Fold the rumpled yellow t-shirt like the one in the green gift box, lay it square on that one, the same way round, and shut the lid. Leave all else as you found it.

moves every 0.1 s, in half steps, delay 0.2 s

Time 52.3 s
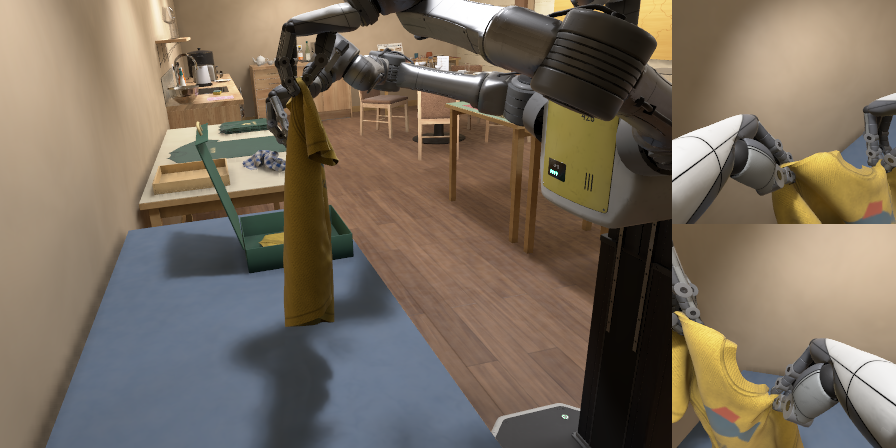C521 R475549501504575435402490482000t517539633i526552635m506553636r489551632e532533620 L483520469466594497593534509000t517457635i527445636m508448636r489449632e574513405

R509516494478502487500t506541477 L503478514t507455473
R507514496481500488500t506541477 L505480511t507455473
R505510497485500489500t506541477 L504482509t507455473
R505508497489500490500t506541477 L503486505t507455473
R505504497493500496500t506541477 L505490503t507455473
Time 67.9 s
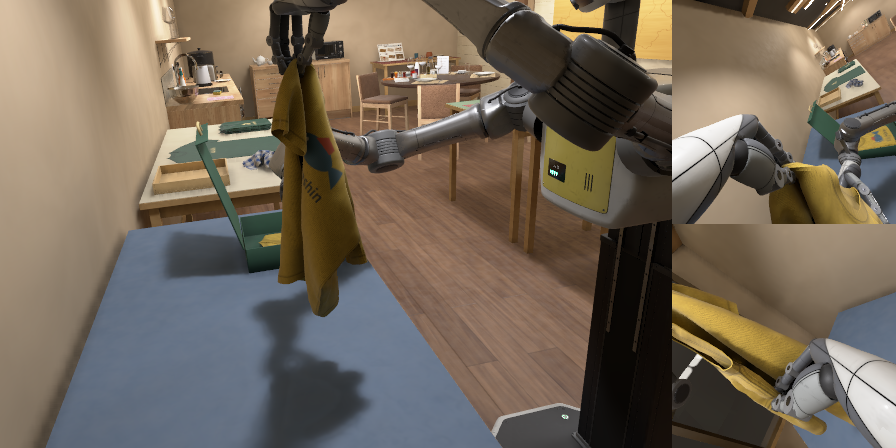C521 R492574485579505438439520423000t517540635i525553635m508554637r489551631e528582601 L483514473476594524567534435000t517457635i527445636m508447636r489449632e573521401

Rt507547473 Lt507454473
Rt507546473 Lt507454473
Rt507545474 Lt507454473
Rt507545473 Lt507454473
Rt507545473 Lt507454473
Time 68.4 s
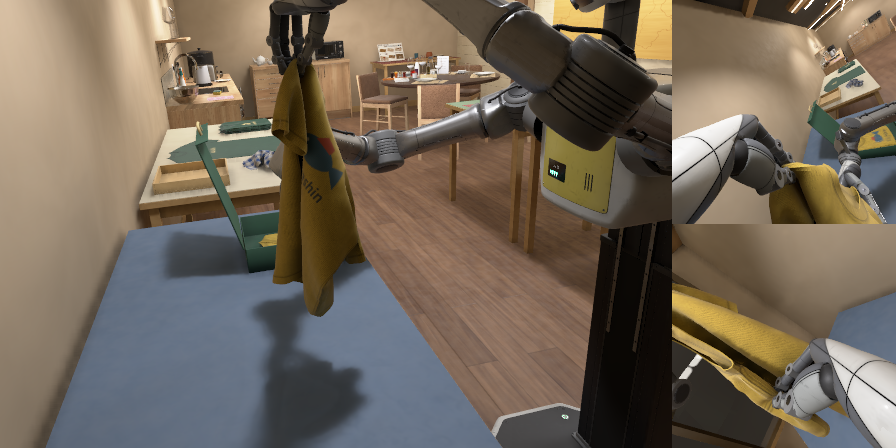C521 R492574485579505438439520423000t517542635i526553635m506553636r489551631e528582601 L483514473476594524567534435000t517457635i527445636m508447636r489449632e573521401

Rt507545473 Lt507454473
Rt507545474 Lt507454473
Rt507545474 Lt507454473
Rt507545473 Lt507454473
R502496501500500502500t507545473 L504498499t507454473
R500494506503502503500t507545473 L503498497500498502500t507454473
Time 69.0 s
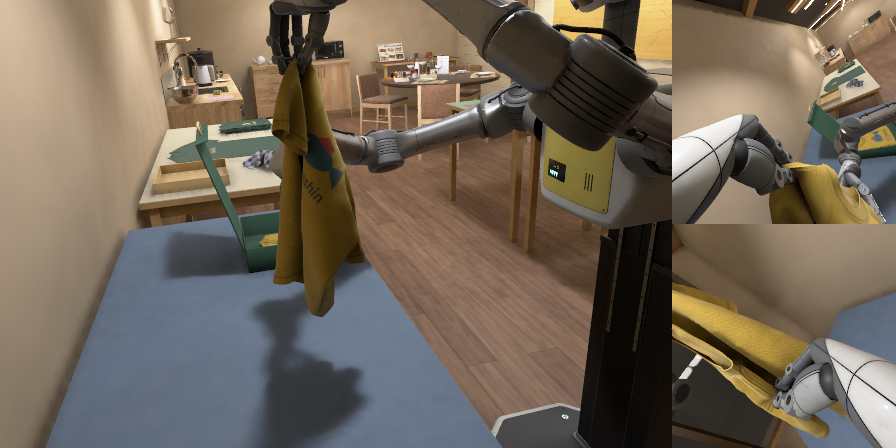C521 R492574485579505438439520423000t517542635i526553635m506553636r489551631e528582601 L483514473476594524567534435000t517457635i527445636m508447636r489449632e573521401

R497490511504504509500t507545473 L502498493500494502500t507454473
R493486514505506513500t507545474 L501500489500492502500t507454473
R490482517508508515500t507545474 L503502487503492503500t507454473e508502490
R488480519510510516500t507545473 L501504487503490503500t507454473
R488480519511510518500t507545473 L500504484503488503500t507454473
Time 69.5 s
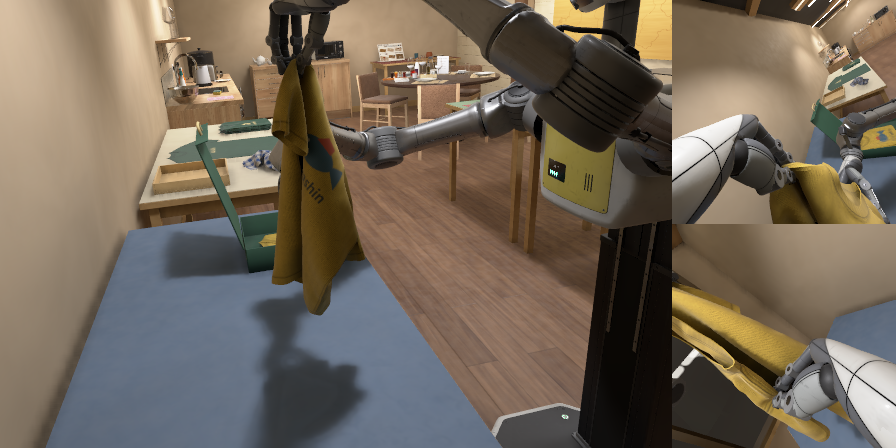C521 R490572488576513436435518426000t517542634i526553635m506553636r489551631e528578605 L483514471473594523570535438000t517457635i527445636m508447636r489449632e575521399

R486478520511510520500t507545473 L500506484503488503500t507454473
R484480520511510520500t507545473 L498504484503488503500t507454473
R484480518511510518500t506545473 L496504484503490503500t507454473
R484478516509510518500t506545473m499485491 L497506486503490503500t507454473
R484480516509510520500t506545473 L497508486503488503500t507454473
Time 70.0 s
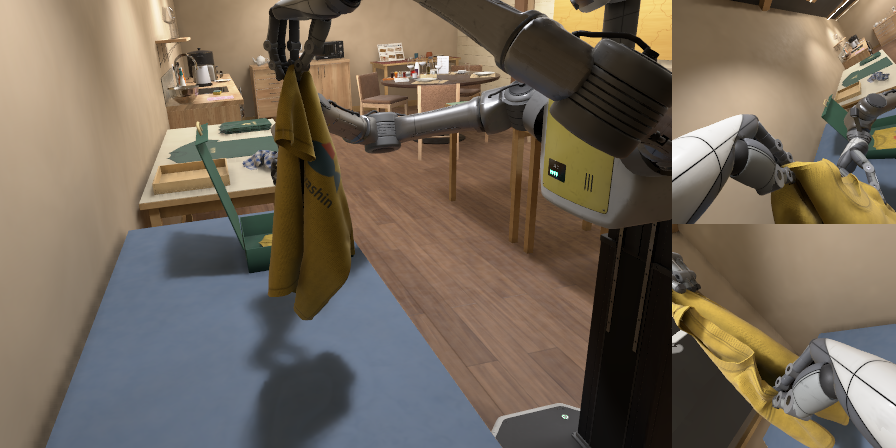C521 R484567494564534431425512435000t517542634i526553636m506552636r489551631e528569611 L481516467468592523575540447000t517457635i527445636m508447636r489449632e578523395

R484480516511510520500t506545473 L496506484503488503500t507454473
R484480516511510520500t506545473 L494506485503488503500t507454473
R485480514511510520500t506545473 L494508485503488503500t507454473
R483480513511510520500t506545473 L494510485503488503500t507454473
R483480513511510518500t506545473 L492508485503488503500t507454473
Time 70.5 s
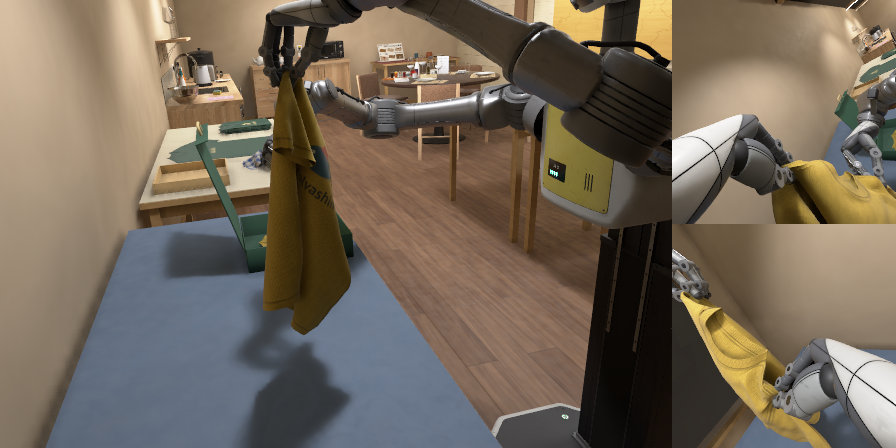C521 R478563498550551430418503443000t517543634i526553636m507553636r489551631e528560615 L479518463463590522579543457000t517457635i527445636m508448636r489449632e580525393

R483478513509512518500t506545473 L493508487503488503500t507454473
R482480511509512518500t506545473 L493508487503488503500t507454473
R484480510511510520500t506545473 L493510487501488504500t507454473
R484482508511510520500t506545473e498474499 L491510488501488504500t507455473
R481480507511510520500t506545473 L489510488503488503500t507455473
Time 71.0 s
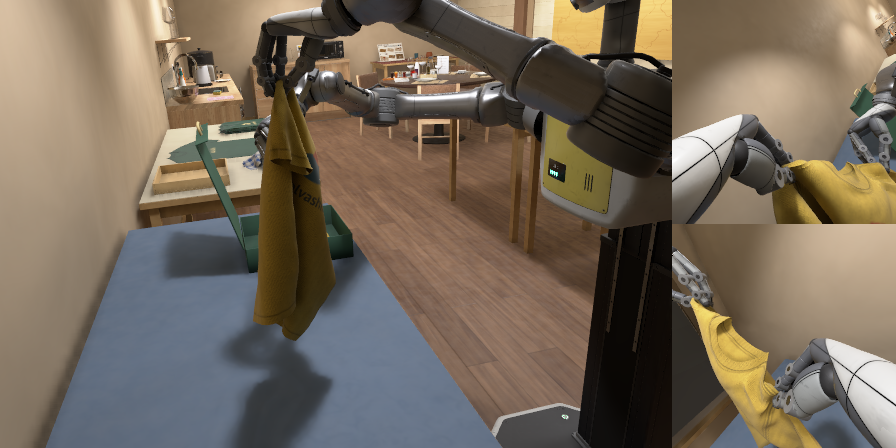C521 R472559501533565432413493452000t517543634i526553635m507553636r489551631e529553617 L476521459458589519582546468000t517457635i527445636m508448636r489449632e581528391

R481482507511510520500t506545473 L489510488503490503500t507455473
R481480507509510520500t506545473 L491510488503490503500t507455473
R481482507509510518500t506545473 L489512488503488503500t507455473e496510501
R481480505509512518500t506545473 L487512489503488503500t507455473
R479482505511512520500t506545473 L487512489503488503500t507455473
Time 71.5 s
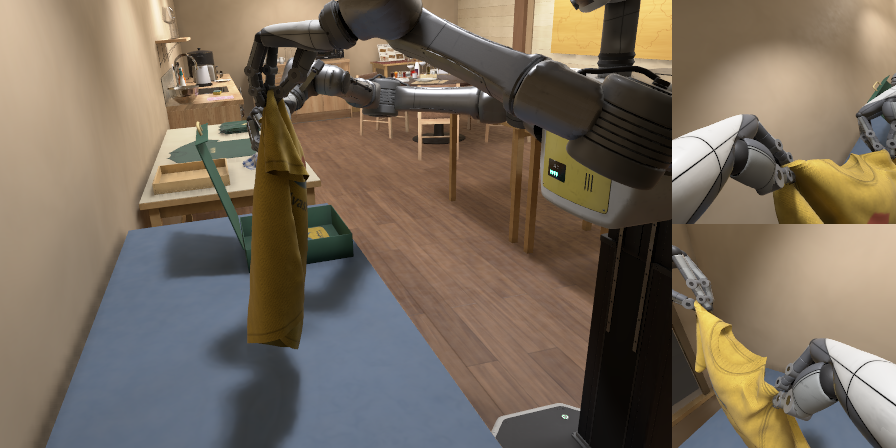C521 R466555503515575436411483458000t517543634i526553635m507553636r489551631e529548617 L472524455454587517584549477000t517457635i527445636m508448636r489449632e580531391

R478482503511510520500t506545473 L487514489503488503500t507455473
R478482501511510518500t506545473 L485514489503488503500t507455473
R476482502509510518500t506545473 L483516488503488503500t507455473
R476482504509510520500t506545473 L483516488501488504500t507455473
R476482504511510520500t506545473 L483516488501488506500t507455473
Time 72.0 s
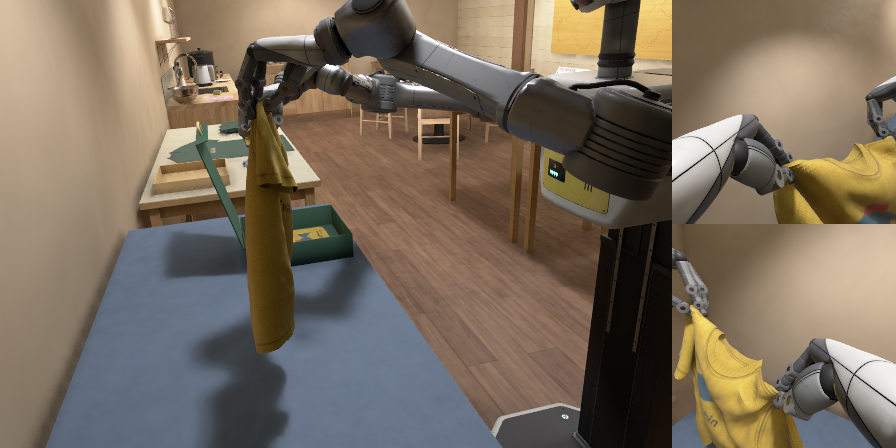C521 R458551504496582443411471465000t517543634i526553635m507553636r489551631e528545615 L467528452450585514585552488000t517457635i527445636m508448636r489449632e579535391

R476482502511510520500t506545473 L481518488503488505500t507455473
R473482499511510520500t506545473 L481518488503488503500t507455473
R473484499509512520500t506545473 L481518488503488503500t507455473
R473482499509512520500t506545473 L479518489503488503500t507455473
R473484499511510518500t506545473 L479518491503488503500t507455473
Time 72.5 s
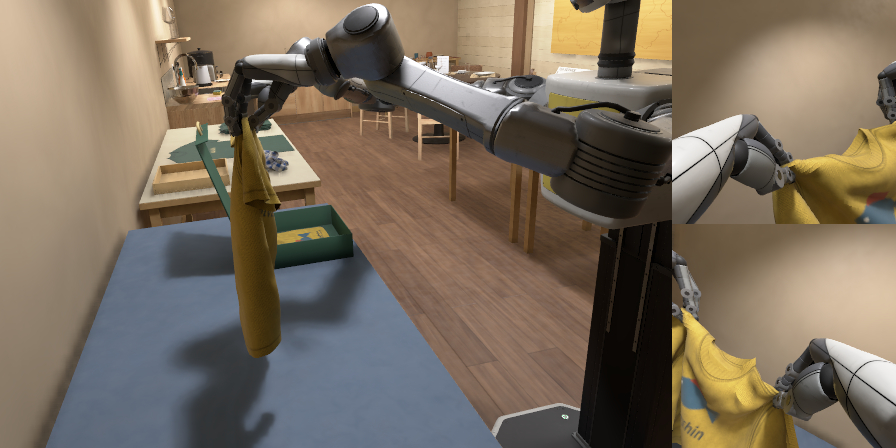C521 R449546505473585454415457470000t517543634i526553635m507553636r489551631e526544610 L461534448445583510583555499000t517457635i527445636m507448635r489449632e576541393

R473482499511510520500t506545473 L479518491503488503500t507455473
R475482498509510520500t506545473 L479520491501488504500t507455473
R477486498508508516500t506545473e491498473 L481518490501490504500t507455473
R481490497507506513500t506545473e492498475 L484512494503492503500t507455473
R487490497505506511500t506545473e496500483 L491506496500494502500t507455473
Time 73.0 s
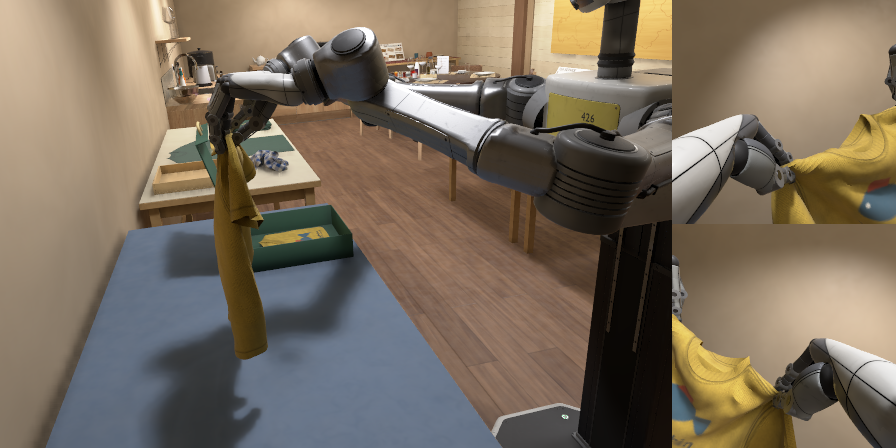C521 R440542505456583465420446473000t517543634i526553635m507553636r489551631e524543604 L454540445442581506582557509000t517457635i527445636m507449635r489449632e572546396

R494494500t506545473e497502486 L495504497500496502500t507455473e492504508
Rt506545473e498504490 Lt507455473e495500503
Rt506545473 Lt507455473
Rt506545473 Lt507455473
Rt506545473 Lt507455473
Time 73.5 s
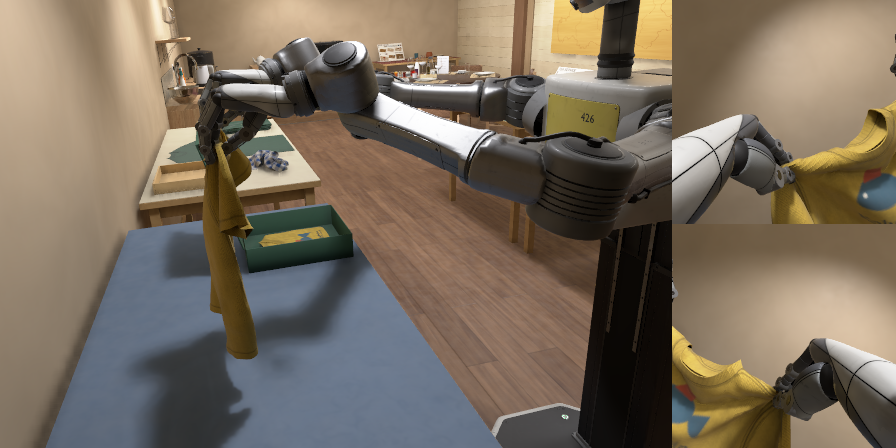C521 R437541505451581468422443474000t517543634i526553635m507553636r489551631e523543602 L452541444441581505581558512000t517457635i527445636m507449635r489449632e571547397

Rt506545473 Lt507455473
Rt506545473 Lt507455473
R504496501t506545473 L503498503t507455473
Rt506545473 Lt507455473
Rt506545473 Lt507455473
